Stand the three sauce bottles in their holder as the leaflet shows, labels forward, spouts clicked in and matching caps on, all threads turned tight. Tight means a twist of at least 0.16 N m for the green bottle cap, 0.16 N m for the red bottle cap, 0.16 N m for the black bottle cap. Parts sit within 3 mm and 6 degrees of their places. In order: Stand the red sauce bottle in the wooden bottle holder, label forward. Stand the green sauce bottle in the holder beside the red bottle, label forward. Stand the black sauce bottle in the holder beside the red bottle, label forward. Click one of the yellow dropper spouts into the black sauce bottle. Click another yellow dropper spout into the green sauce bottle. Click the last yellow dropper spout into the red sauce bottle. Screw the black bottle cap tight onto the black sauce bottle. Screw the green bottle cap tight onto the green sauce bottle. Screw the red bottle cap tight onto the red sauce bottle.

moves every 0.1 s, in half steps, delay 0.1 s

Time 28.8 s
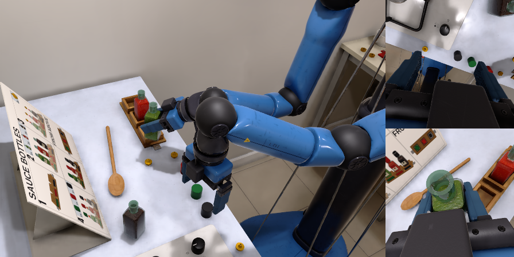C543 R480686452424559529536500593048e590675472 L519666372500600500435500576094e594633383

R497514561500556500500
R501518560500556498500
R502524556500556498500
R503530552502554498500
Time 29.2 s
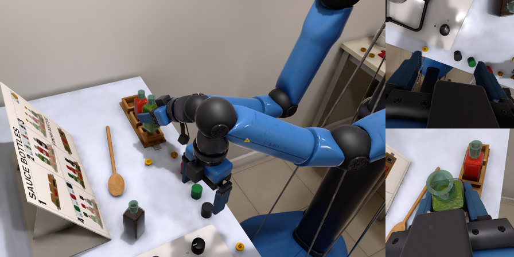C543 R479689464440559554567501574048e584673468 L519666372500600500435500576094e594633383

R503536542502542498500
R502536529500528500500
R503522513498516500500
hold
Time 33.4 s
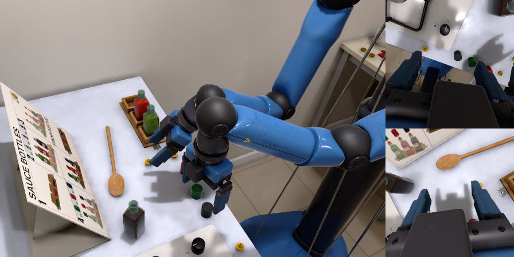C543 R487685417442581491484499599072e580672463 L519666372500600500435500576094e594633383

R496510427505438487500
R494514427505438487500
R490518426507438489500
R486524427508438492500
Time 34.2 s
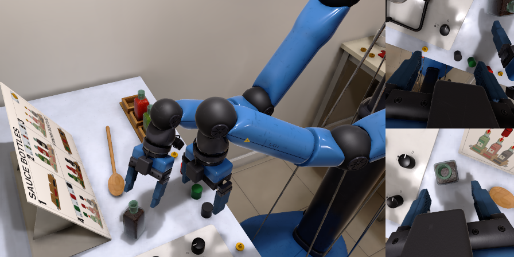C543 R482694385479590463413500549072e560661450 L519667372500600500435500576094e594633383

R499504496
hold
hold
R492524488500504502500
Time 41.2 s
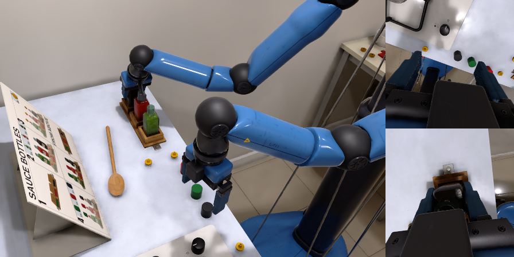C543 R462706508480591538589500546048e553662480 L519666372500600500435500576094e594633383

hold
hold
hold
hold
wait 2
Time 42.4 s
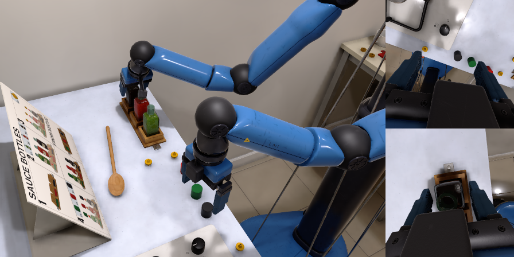C543 R463700506479590537588501547066e553662480 L519666372500600500435500576094e594633383

R525428454511462507500
R528440447510458508500
R532456440510456510500
R534468432510456510464
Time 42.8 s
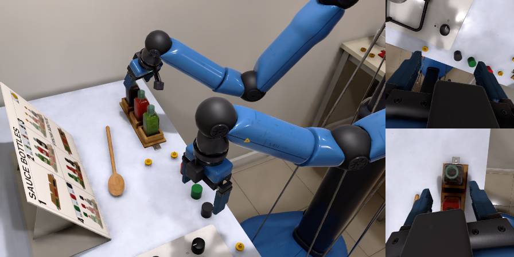C543 R468684496465586536573501569066e561666476 L519666372500600500435500576094e594633383

R537480426508458512500
R538488422506460512500
R538494420506460512500
R539502418506460512500
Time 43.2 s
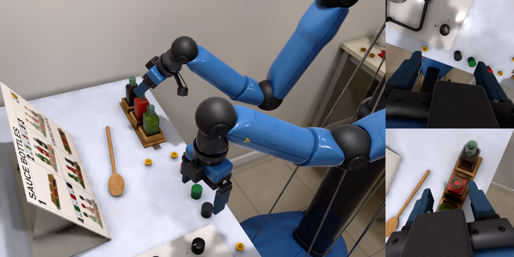C543 R476679480447581527547501588055e575672474 L519666372500600500435500576094e594633383

R538510420504462511500
R536516422504462511500
R532528423502462511500
R527538426501462513500
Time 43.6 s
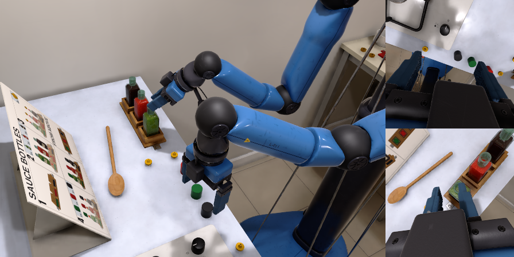C543 R484680462435575513519500598030e590675474 L519666372500600500435500576094e594633383

R521550433499462512500
R515560440499462512500
R507568448499464512500
R499570457498470510500
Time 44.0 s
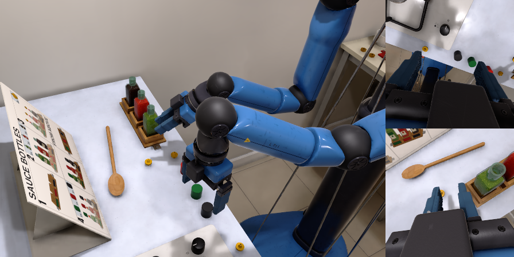C543 R489691447427568493490500600030e603675478 L519666372500600500435500576094e594633383

R490560469497480505500
R487546483497488503500
R491524494
R496508499
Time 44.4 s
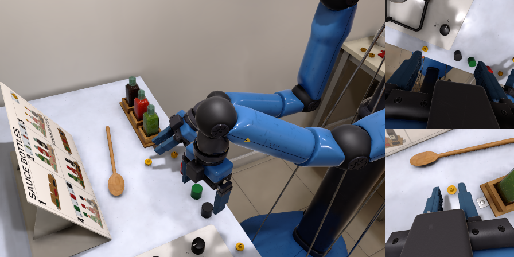C543 R488704440426564480474500597030e606675479 L519666372500600500435500576094e594633383

R500500500
hold
R498502500
R484520497
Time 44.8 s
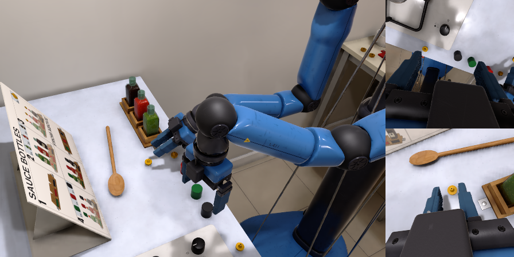C543 R488705440426564480474500596030e606675479 L519666372500600500435500576094e594633383

R471540491
R469542491
R475534494
R486520497
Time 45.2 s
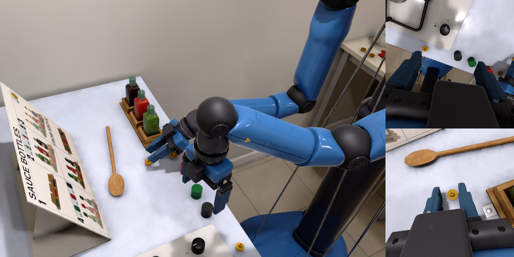C543 R483712438426564480474500596030e601675477 L519666372500600500435500576094e594633383

hold
hold
R502498500502498500470
hold
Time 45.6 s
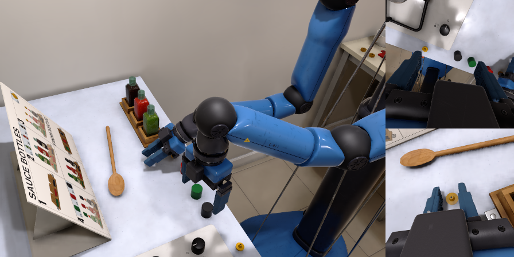C543 R481714438426564480474500596030e600675477 L519666372500600500435500576094e594633383

R500500500500500500500
hold
hold
hold
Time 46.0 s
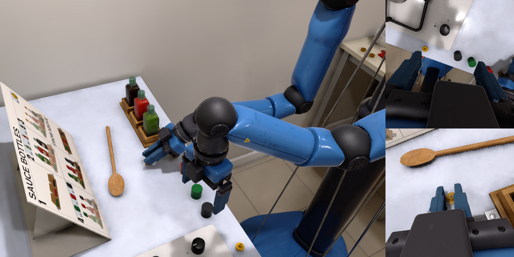C543 R481714438426564480473500596011e600675477 L519666372500600500435500576094e594633383

hold
hold
R499466504
R496434509500502500500
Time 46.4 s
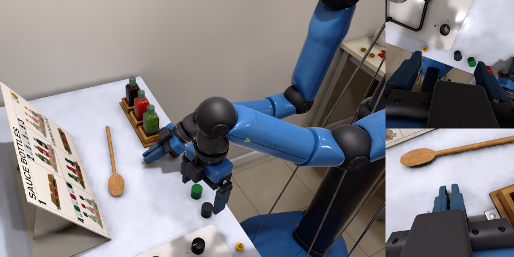C543 R481714438426564480473500596008e600675477 L519666372500600500435500576094e594633383

R486418534500506500500
R475412558500510500500
R469412575500514500500
R464418586500516500500
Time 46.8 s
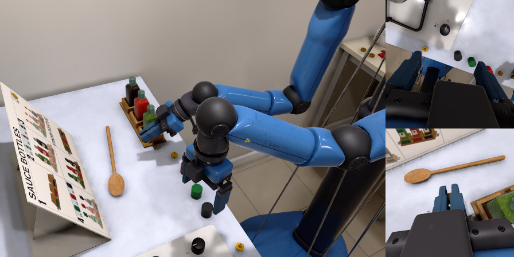C543 R477695447425564483478500598008e597675476 L519666372500600500435500576094e594633383

R463426592500516500500
R466434595500516500500
R467440601500518500500
R468446606502520500500
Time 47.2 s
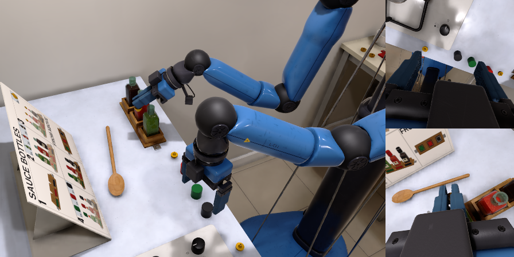C543 R469678471423564493492500600008e586674477 L519666372500600500435500576094e594633383

R473462611502522500500
R477476614500524500500
R477494610500522500500
R482510598500518500500
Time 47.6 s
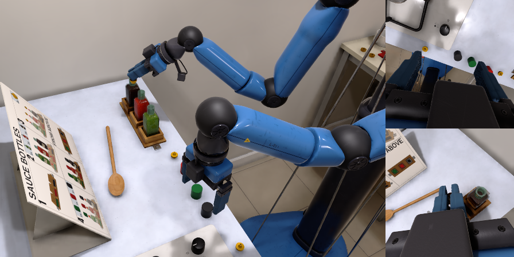C543 R463672495423564506508500600008e578672481 L519666372500600500435500576094e594633383

R488524571502512500500
R493530541502508500500
R498520516
R502506502
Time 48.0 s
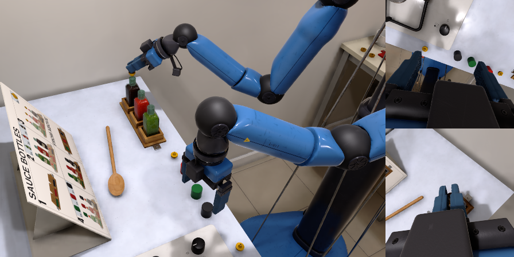C543 R461678506424564511515500599008e577672483 L519666372500600500435500576094e594633383

hold
hold
hold
hold
R500500500
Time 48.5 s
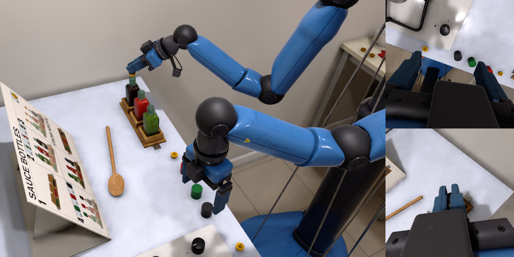C543 R461678506424564511515500599008e577672483 L519666372500600500435500576094e594633383

R500500500
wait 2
R500508500
R500514500
R502518500
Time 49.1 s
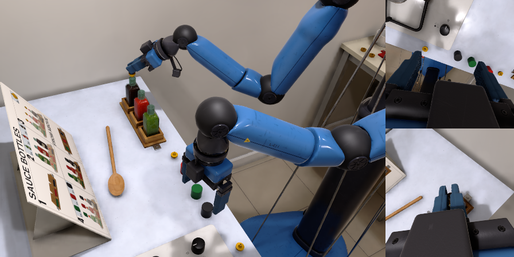C543 R461679506424564511515500599008e577672483 L519666372500600500435500576094e594633383

R502516500
hold
hold
R500500500
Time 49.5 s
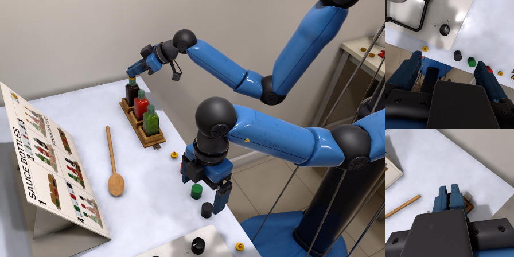C543 R461682506424564511515500599008e579673482 L519666372500600500435500576094e594633383

hold
R500500500
R500506500
R500514500
R502520500498502500500
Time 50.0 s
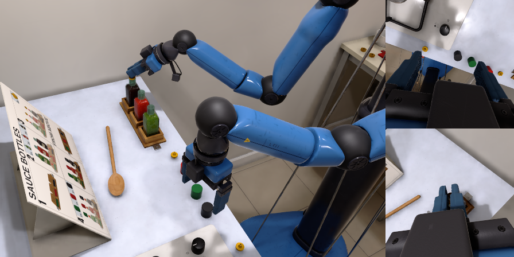C543 R461682506424564512515500599008e579673482 L519666372500600500435500576094e594633383

R500526500
R500526500499500496500
hold
R500518500
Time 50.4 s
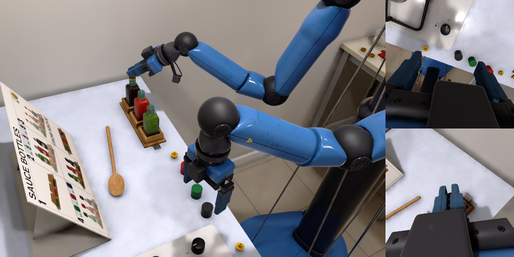C543 R461682506422562512515500599008e580673482 L520666372500600500435500576094e594633383

R500510500
R500502500
R500494500
hold
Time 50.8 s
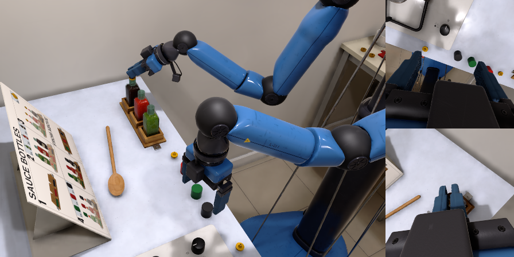C543 R461682506424564511515500599008e579673482 L519667372500600500435500576094e594633383

hold
hold
R502498498
R502502500500500500516
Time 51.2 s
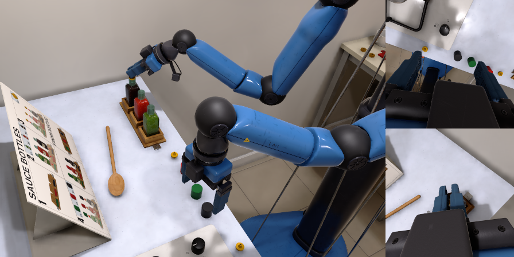C543 R461682506424564511515500599008e578673482 L519666372500600500435500576094e594633383

hold
R500500500
hold
hold
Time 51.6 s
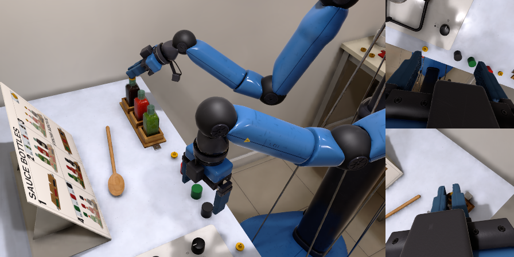C543 R461682506424564511515500599024e579672482 L519666372500600500435500576094e594633383

hold
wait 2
R503480497 L505492487496516518500
R508462490 L510486474495532534500
R528462465500496500500 L515484469493540541500
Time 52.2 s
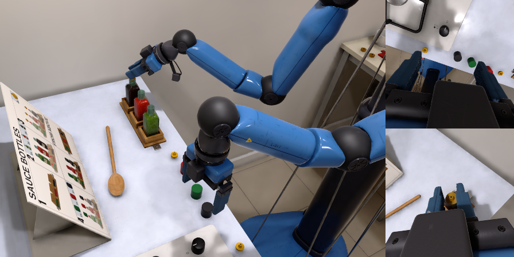C543 R461681505424564511515500599024e578672482 L519666371495600499439498579094e596636383

R547472437500494500500 L517482469492540543500
R560482417500492500500 L517480469490538543500
R564490408500490500500 L515480469490538543500
R566496406500490502500 L513480470490538543500
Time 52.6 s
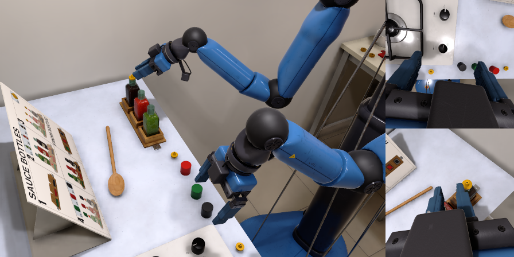C543 R470675493424564508511500599024e585674479 L522662365463593499468488594094e610651380

R566498406500488500500 L512480472488536542500
R566502406500488500500 L514478474488536542500
R567504404500488500500 L516478475488534543500
R568506405500486500500 L518478475490530543500
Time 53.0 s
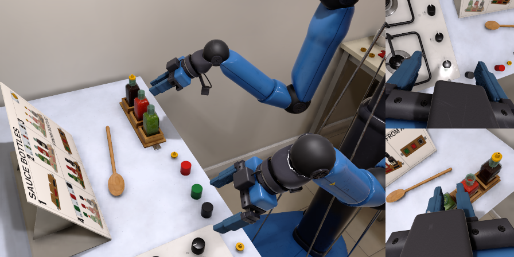C543 R485674472423564503503500600024e599675477 L525657358436576507500491600094e623660377

R568510405498484500506 L515478477491526539500
R566514406498484500500 L509486486494516525500
R566518406500484500500
R566522408500482500500
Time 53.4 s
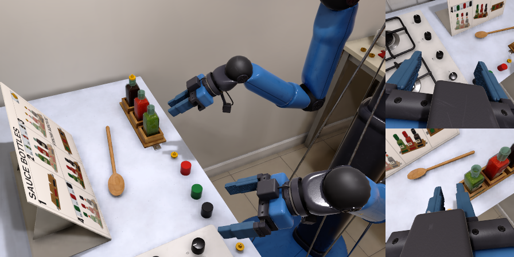C543 R500676452423564494493500600029e611675481 L529653353420557516520500598094e633665375

R566524408498482500500
R566524408498484500500
R566526406500484500500
R566528406500484500500
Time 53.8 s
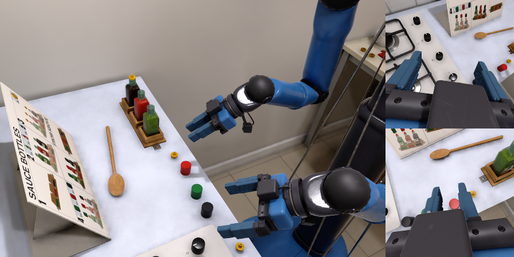C543 R516681429424564484479500598030e613673491 L528653354420557517520500598094e633665375

R568530407500486500500
R566532406498486498500
R564532406498486498500
R564534406500486500500
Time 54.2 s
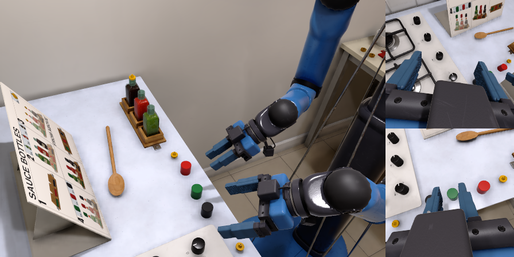C543 R529687411426564478471500596030e608674492 L529653354420557517520500598094e633665375

R566534406500486500500
R564536406500486498500
R562538405500488498500
R557540410498488498500
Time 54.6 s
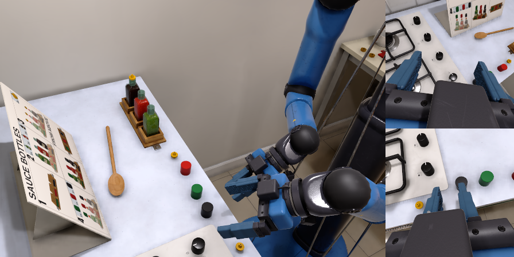C543 R543694391429564471462499592030e602675484 L528653354420557517520500598094e633665375

R547540418498490498500
R530538437500492500500
R514530456500494500500
R505518479
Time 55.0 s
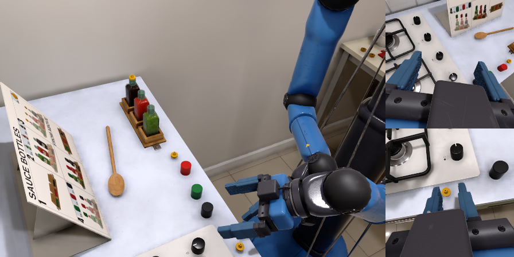C543 R553703374431564466456500590030e600675473 L528653354420557517520500598094e633665375

hold
hold
hold
R487520493
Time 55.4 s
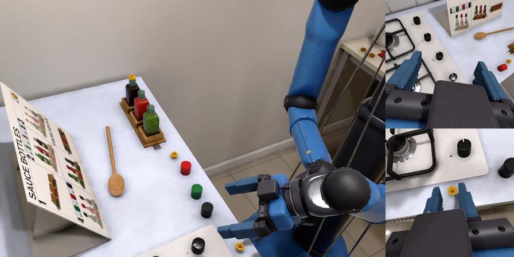C543 R554705371431564465454500589030e600675471 L528653354420557517520500598094e633665375

R472540486500498500500
R471544485
R476536488
R487518495
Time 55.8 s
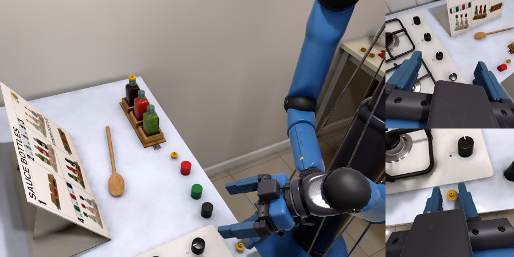C543 R549712369432564464454500589030e600675469 L529653354420557517520500598094e633665375

R496504499
hold
R502500500500500500470
hold
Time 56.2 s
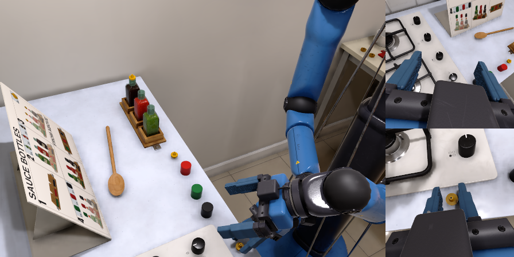C543 R547714368432564464454500589030e599675468 L528653354420557517520500598094e633665375

hold
hold
hold
hold
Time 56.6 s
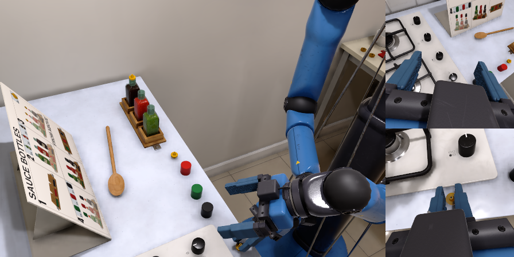C543 R547715368432564464454500589012e599675468 L528653354420557517520500598094e633665375

hold
hold
R500472502
R496444507
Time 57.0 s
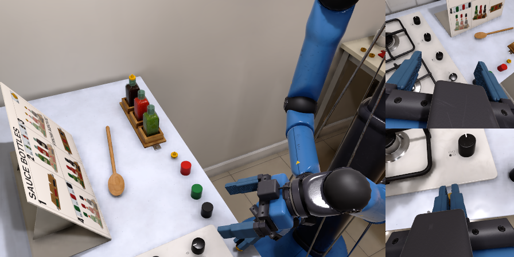C543 R547714368432564464454500589008e599675468 L528653354420557517520500598094e633665375

R487434532500504500500
R475436558500508500500
R462438578500510500500
R456444588500512500500
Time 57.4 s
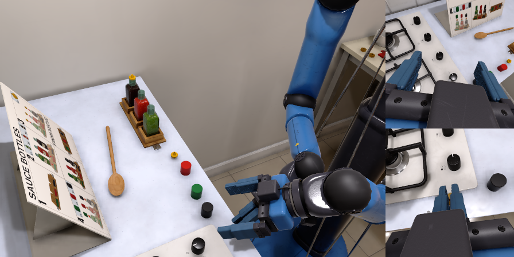C543 R543700377431564466457500590008e600675473 L528653354420557517520500598094e633665375

R449450591500514500500
R445454590502514502500
R441458589502514502500
R437462588500514500500
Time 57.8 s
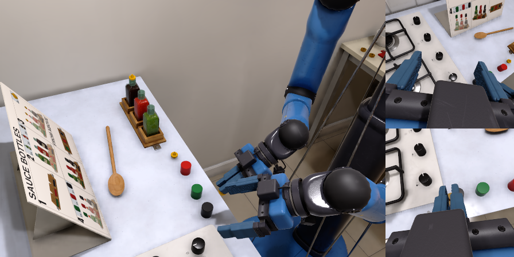C543 R532689397428564473465500594008e603675482 L528653354420557517520500598094e633665375

R435462590500514500500
R435464590502516502500
R435464590502516502500
R436466592500516500500
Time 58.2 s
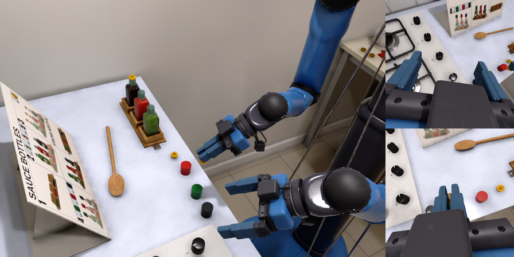C543 R518681417426564481475500597008e607675486 L528653354420557517520500598094e633665375

R436474592500516500500
R434480592502514500500
R430486593502512500500
R428490594500510502500
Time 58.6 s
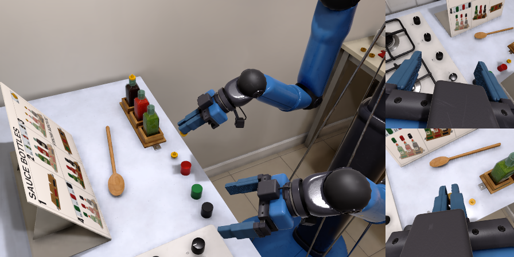C543 R504675437424565488485500599008e608675482 L529653354420557517520500598094e633665375

R428496594500508502500
R428498593502508500500
R431504587502508500500
R437508578500508500500
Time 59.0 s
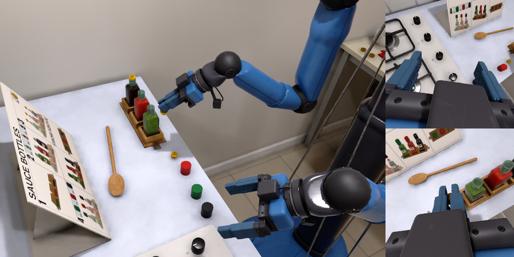C543 R489674457424564493490500600008e603675478 L529653354420557517520500598094e633665375

R452516559
R468520540
R485514519
R497504505
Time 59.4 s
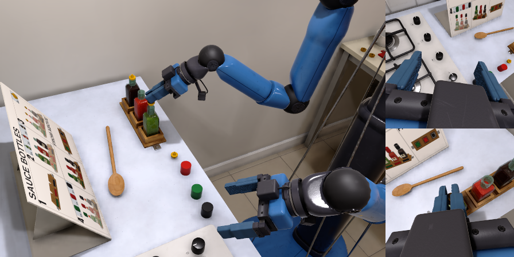C543 R480678469424564495493500600008e596675477 L528653354420557517520500598094e633665375

R500500500500502500500
hold
hold
R500506500
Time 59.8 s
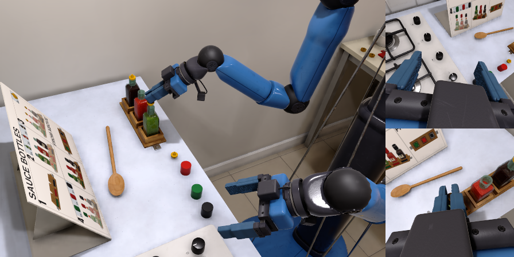C543 R480678469424564495494500600008e596675477 L528653354420557517520500598094e633665375

R500514500
R500518500502500502500
R502516500
R502508500500500500500
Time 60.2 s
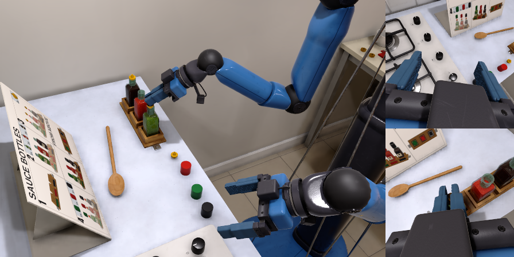C543 R479681469423564496494500600008e598675477 L528653354420557517520500598094e633665375

hold
hold
R498508500
R500514500
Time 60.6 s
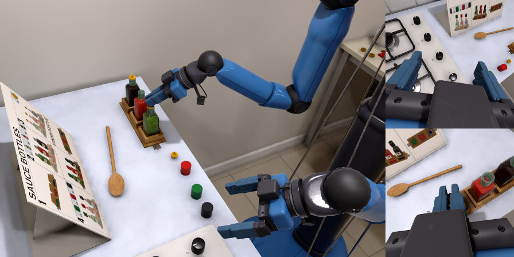C543 R479682469423564495494500600008e598675477 L528653354420557517520500598094e633665375

R502520500
R500528500
hold
hold
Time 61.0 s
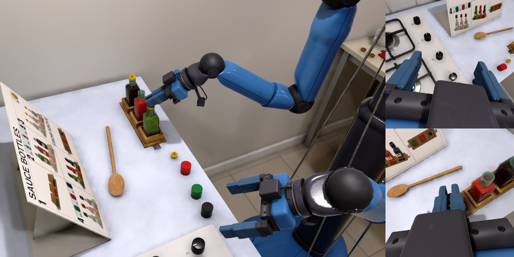C543 R480682469421562496494500600008e599675477 L529653354419557517520500598094e633665375

R498518500
R498510500
R498502500
R498496500
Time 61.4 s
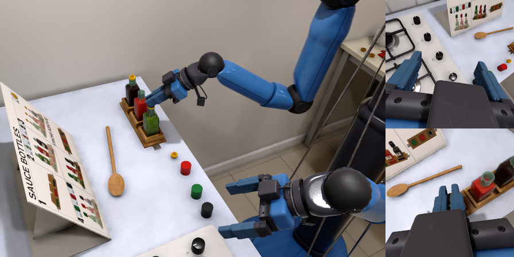C543 R480682469423563496494500600008e599675477 L529653354420557517520500598094e634665375

hold
hold
hold
R502498500
R502502500500500500516
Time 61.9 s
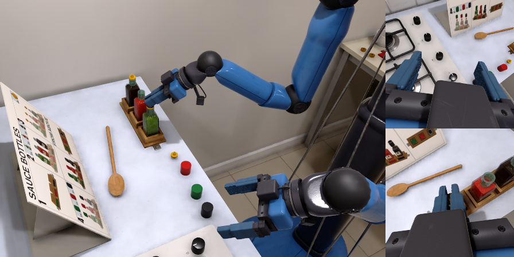C543 R479682469423564495494500600008e598675477 L528653354420557517520500598094e633665375

hold
hold
hold
hold
